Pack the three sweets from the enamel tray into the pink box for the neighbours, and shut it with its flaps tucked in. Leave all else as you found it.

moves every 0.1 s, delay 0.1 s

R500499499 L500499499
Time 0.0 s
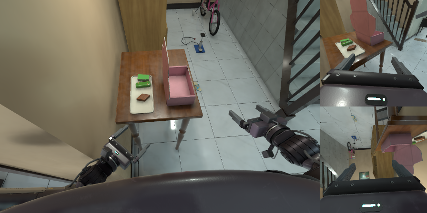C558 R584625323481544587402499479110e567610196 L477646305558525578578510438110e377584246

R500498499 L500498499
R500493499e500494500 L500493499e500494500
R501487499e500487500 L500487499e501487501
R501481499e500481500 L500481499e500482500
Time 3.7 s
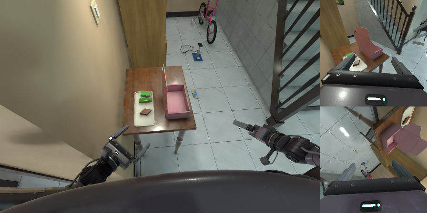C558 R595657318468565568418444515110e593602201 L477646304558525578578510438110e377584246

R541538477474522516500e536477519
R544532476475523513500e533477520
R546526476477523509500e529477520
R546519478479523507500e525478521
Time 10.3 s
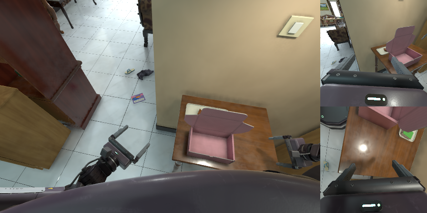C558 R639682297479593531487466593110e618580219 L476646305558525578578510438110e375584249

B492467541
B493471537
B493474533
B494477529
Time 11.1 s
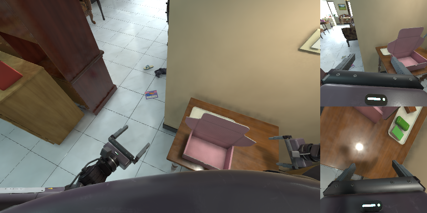C558 R639682297479593531487466593110e619580220 L476646304558525578578510438110e376583247

B499495506
hold
hold
R494501511498506502474
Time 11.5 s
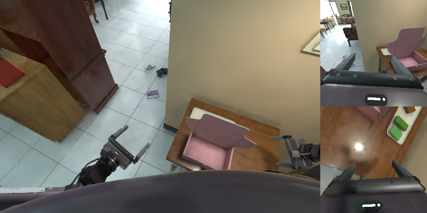C558 R639682297479593531487466593110e619580220 L476646304558525578578510438110e376583246

R488505524495512504500
R481508536492517505500
R474510542490521507500
R467511543490523507500
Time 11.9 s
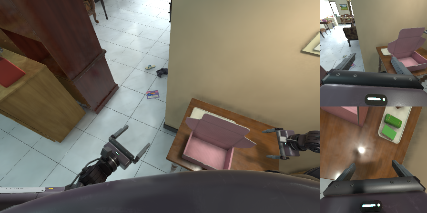C558 R633685309479594526508475596103e620584229 L476646305558525578578510438110e377584246

R463511541490522507500
R460511538491521507500
R461510535492520507500
R468508527493516505500
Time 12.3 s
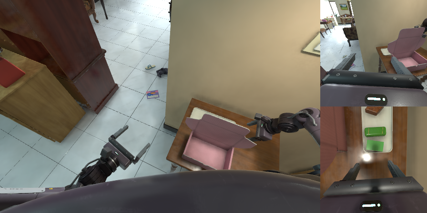C558 R618691327476595520542492590084e615595246 L476646304558525578578510438110e377584245

R477505520495511503500
R488502510497506502500
hold
hold
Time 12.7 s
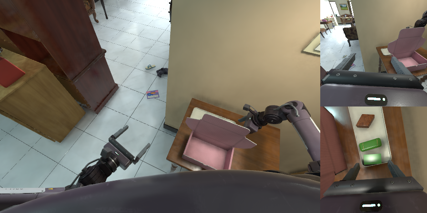C558 R610693334474595517555501584084e609600256 L477646304558525578578510438110e377584245

R499499498
R498502499501500500500
R493518500501502500500
R489533500500503500497
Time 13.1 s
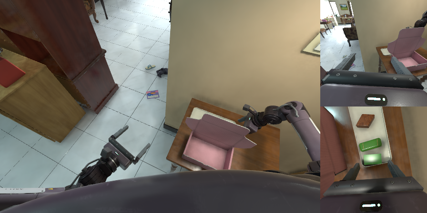C558 R609694334474595517555500584084e608600256 L477646304558525578578510438110e377584246

R490533501
R493524503
R496512502
hold
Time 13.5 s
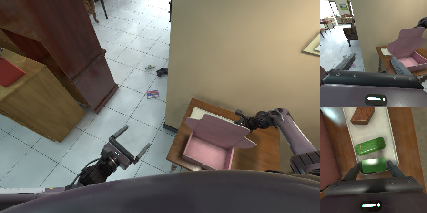C558 R606708335474595517557501582081e602604261 L477646304558525578578510438110e377584245

R500499498501500499497
hold
R499498499500500500497
hold
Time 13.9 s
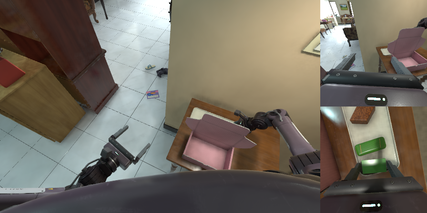C558 R606708335474595518557500582075e602605261 L477646304558525578578510438110e377584246

R499499499500500500497
hold
R500499499500500500497
hold
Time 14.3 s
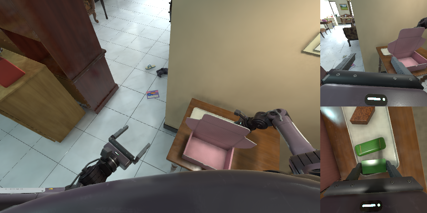C558 R606708335474595518557500582070e602605261 L477646304558525578578510438110e377584245

R499499499500500500497
hold
hold
R499499499500500500497
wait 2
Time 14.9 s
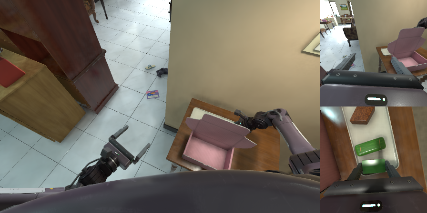C558 R606708335474595518557500582066e602605262 L477646304558525578578510438110e377584245

R500499499500500500497
R500499499500500500496
R499499499500500500508
R499499499500500500508
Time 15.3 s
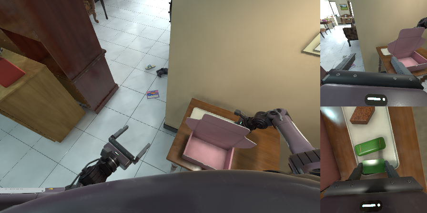C558 R606708335474595518557500582063e602605262 L477646304558525578578510438110e377584245

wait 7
R500499499500501500508
hold
hold
hold
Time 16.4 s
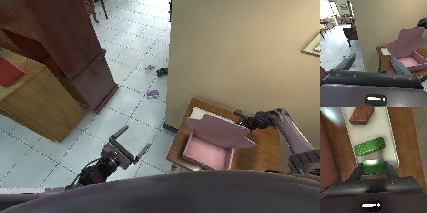C558 R606708335474595518558500582062e602605262 L477646304558525578578510438110e377584245

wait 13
R500484499
R502470497
R510465487501498500500e516492477
R519466476501496500500e518489474
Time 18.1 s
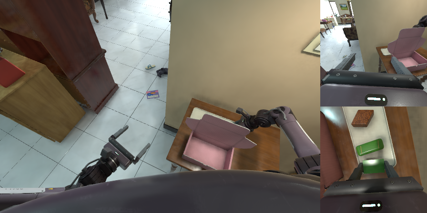C558 R606703335474595518558500582062e605603258 L477646304558525577578510438110e377584245

R528467466500495500500
R532469460500495500500
R530471454500495501500
R522472450500495501500
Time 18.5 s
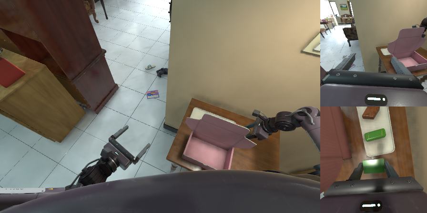C558 R618688322474595517552499585062e614596245 L477646304558525577578510438110e377584245

R507477446500495500500e507484453
R492482443499496500500e497491448
R479488443499497500500e488496446
R469492447500498500500
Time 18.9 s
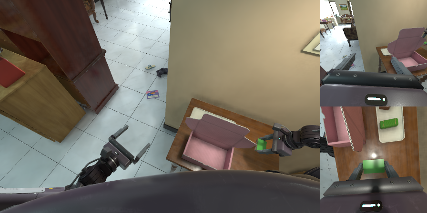C558 R621677299472595515546500589062e617588224 L476646304558525578578510438110e377583246

R458497456500498500500
R449500468
R443504488500499500500
R441508507
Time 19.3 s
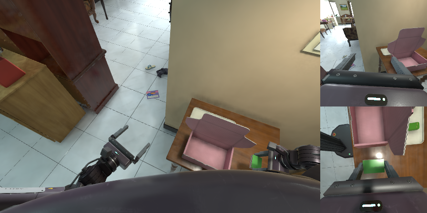C558 R607676282472595514543500590062e608588204 L476646305558525578578510438110e377584246

R442510522500499501500
R445510529
R448510531
R448509532e490529533
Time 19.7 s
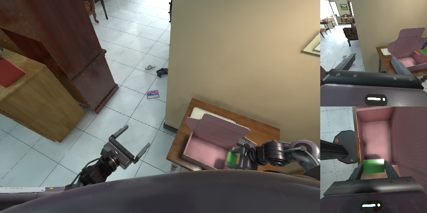C558 R579680289472595513542500591062e605596208 L477646305558525578578510438110e377584246

R448509531e484531534
R450509529e481529534
R459507524
R470505518
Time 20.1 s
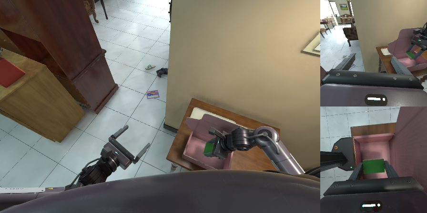C558 R557685303472595513542500591062e599609222 L477646304558525578578510438110e377584246

R484502509
R495500502
hold
hold
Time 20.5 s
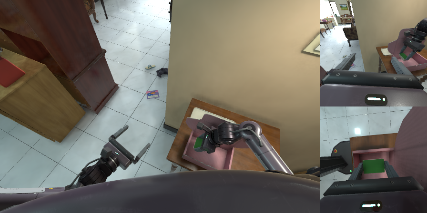C558 R549686308471595513542500591062e595613228 L477646304558525578578510438110e378584245

hold
hold
hold
R501500499
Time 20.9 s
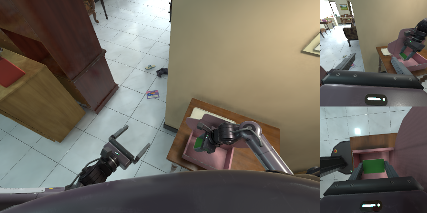C558 R549686308471595513542500591062e595613228 L477646304558525578578510438110e377584246

hold
hold
hold
R500517499
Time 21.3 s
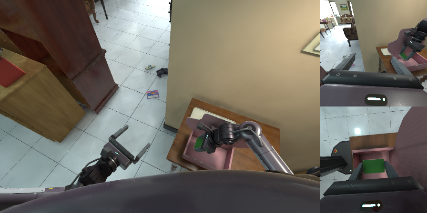C558 R549686308471595513542500591062e595613228 L477646304558525578578510438110e377584246

R500535499
R500541499
R500537500500500500515
R500528500
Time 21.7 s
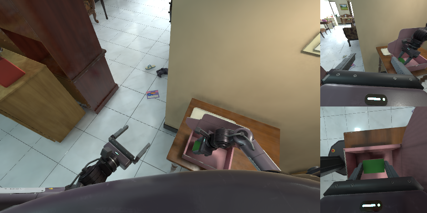C558 R549699308471595513542500591062e593614229 L477646304558525578578510438110e377584246

R500519499
R500509498
R500502499
hold
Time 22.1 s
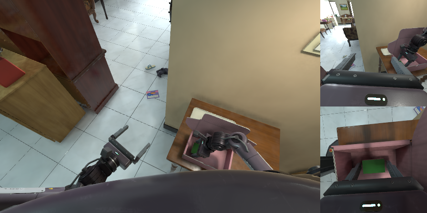C558 R549708308471595513542501591077e591615230 L477646304558525578578510438110e377584246

hold
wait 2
R500483499
R501466499501500500527
R506457495
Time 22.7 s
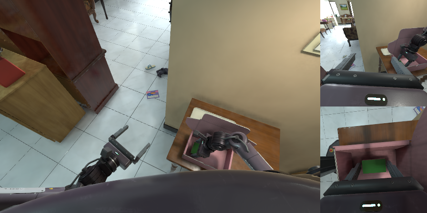C558 R549707308471595513542501591077e592615230 L477646304558525578578510438110e377584246

R513457488e511490489
R527468477499499500500e515484480
R540482465498499500500
R548490459
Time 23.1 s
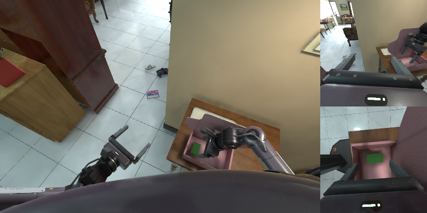C558 R556688303472595513542500591101e598610223 L477646304558525577578510438110e378584246

R550492458499500501500
R552492459499500501500
R553493463499499500500e507472473
R557494473499499500500e506478484
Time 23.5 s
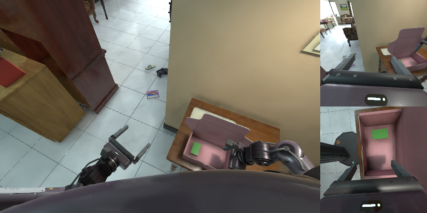C558 R577684285470595512542502591104e605595207 L477646304558525578578510438110e377584246

R560495485
R562498502
R560501517500499500500
R554503532
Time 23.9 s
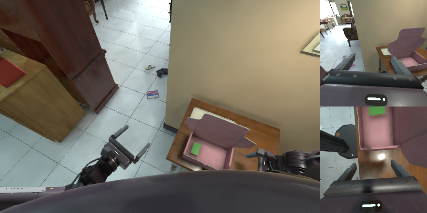C558 R599683278470595511541503591104e610588206 L477646305558525578578510438110e378584246

R547505541
R535505545
R525505545e513495555
R514506545501500499500e510491554
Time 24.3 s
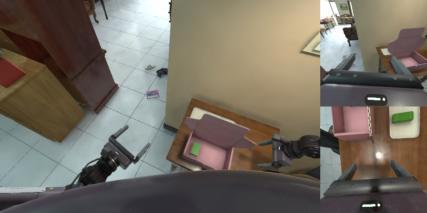C558 R623685295469595510540503592104e618587227 L476646304558525577578510438110e377584246

R502506545e501498548
R491506545501500498500e492510543
R474508545e486516536
R459508544
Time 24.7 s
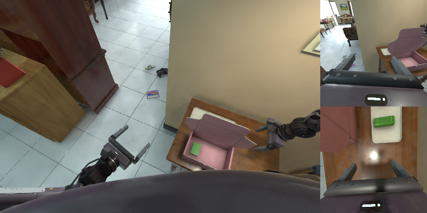C558 R626688315470595511540502592104e619587249 L476646304558525578578510438110e377584245

R451508542501499500500
R450507539
R458506530501500499500
R469504521
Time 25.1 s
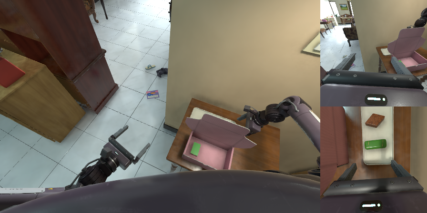C558 R607692334470595511539501592104e611595261 L476646304558525578578510438110e377584245

R483501511
R494499503501500500500
hold
hold
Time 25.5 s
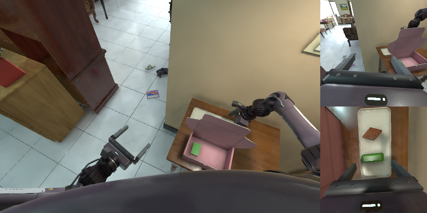C558 R598693341471595512539500592104e607598265 L477646304558525578578510438110e377584245

hold
hold
hold
R498499498
hold
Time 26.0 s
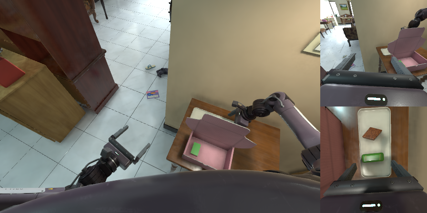C558 R598693341471595512539500592104e607598265 L477646304558525578578510438110e377584245

hold
hold
R493517501
R486534502500500500497
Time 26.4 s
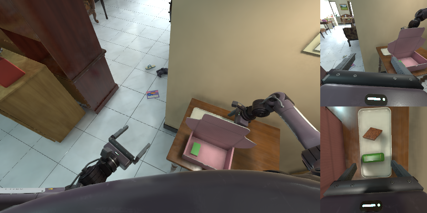C558 R598694340471595512539500592104e607598265 L477646304558525578578510438110e377584245

R485534502
R490524502
R495513500
R498503499500500500497
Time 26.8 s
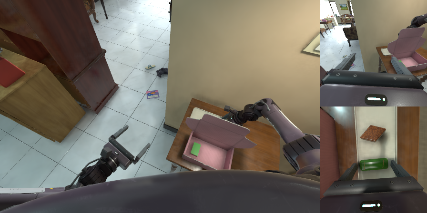C558 R593707342471595512539500592101e600602271 L477646304558525578578510438110e377584245

hold
R500499498500500500497
hold
R499499499500500499497
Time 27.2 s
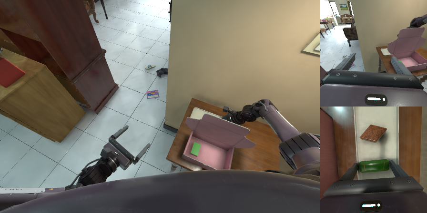C558 R593708342471595512539500592095e598602272 L477646304558525578578510438110e377584245

hold
R500498499501500500497
hold
R500499499500500500497
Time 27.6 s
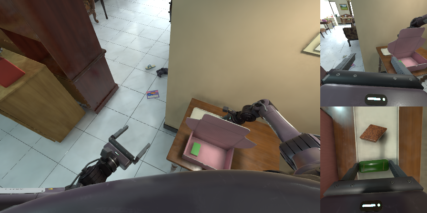C558 R593708342471595512539500592090e599603272 L477646304558525578578510438110e377584245

R499499499
hold
R499499498500500500497
hold
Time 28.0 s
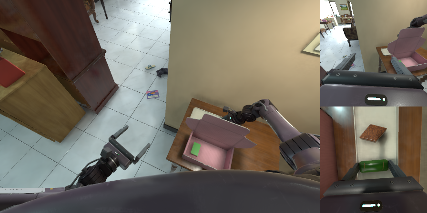C558 R593708342471595512539500592087e599602272 L477646304558525578578510438110e377584245

hold
hold
R499499499500500500497
R499499499500500500496
R499499499500500500508
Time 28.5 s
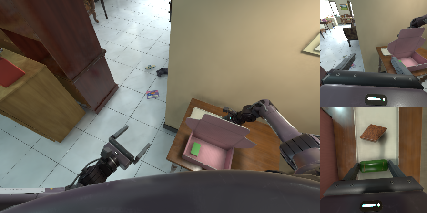C558 R593708342471595512539500592085e599602272 L477646304558525578578510438110e377584245

R499499499500500500508
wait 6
R500499499500500500508
hold
hold
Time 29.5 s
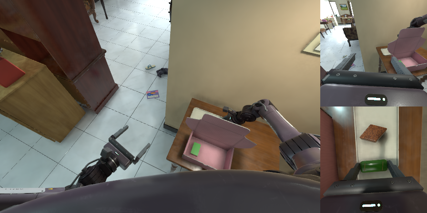C558 R593708342471595512539500592081e599602272 L477646304558525578578510438110e377584245

hold
hold
R499499498500500500508
hold
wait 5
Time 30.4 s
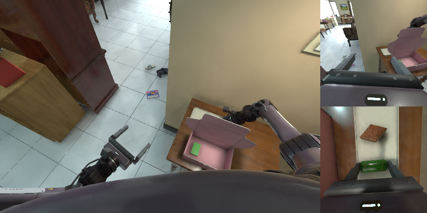C558 R593708342471595512539500592080e599602272 L477646304558525578578510438110e377584245

hold
R500499499500500500508
hold
R499494499
R499481499
R503470496
R513467486
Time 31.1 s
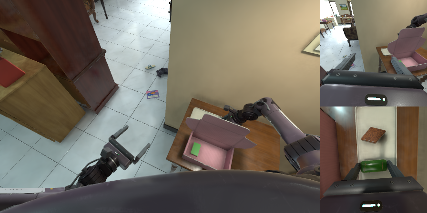C558 R593703342471595512539500592079e601602270 L477646304558525577578510438110e377584245

R523469476
R532471468
R538472463
R540473461
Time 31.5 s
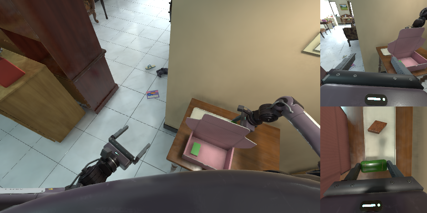C558 R605690331471595512539500592079e612595258 L477646304558525577578510438110e377584245

R539474460e522470469
R536474459e516474468
R530477457e510482466
R517483453e503492460
